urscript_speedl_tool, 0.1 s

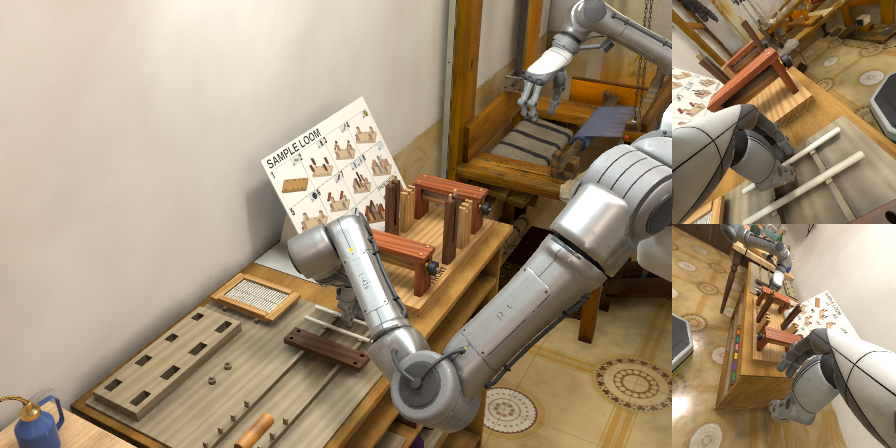R 469 675 1649, 0 100 0, -88 0 -48, 43, tips 14 21 134, 25 80 136, 7 80 135, -11 43 71. L 15 896 1168, 0 100 0, -53 -1 -85, 16, tips 16 -34 135, 25 -66 135, 7 -67 136, -11 -43 72. Base. Camera 1678, -1 51 86, 100 2 0

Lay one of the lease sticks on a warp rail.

speedl(in_tool([0.000, 0.000, 0.000, 0.00, 0.00, 0.00]), a=5) # right
rq_move(149) # right
set_thumb([0.000, 0.000, 0.000]) # right
set_index([0.000, 0.000, 0.000]) # right
set_middle([0.000, 0.000, 0.000]) # right
set_ring([0.000, 0.000, 0.000]) # right
speedl(in_tool([0.003, 0.003, 0.000, 0.03, -0.02, 0.00]), a=5) # left
rq_move(242) # left
set_thumb([0.005, -0.017, 0.001]) # left
set_index([0.000, 0.015, 0.000]) # left
set_middle([0.000, 0.015, 0.000]) # left
set_ring([0.000, 0.000, 0.000]) # left
set_base([0.000, 0.000, 0.00])
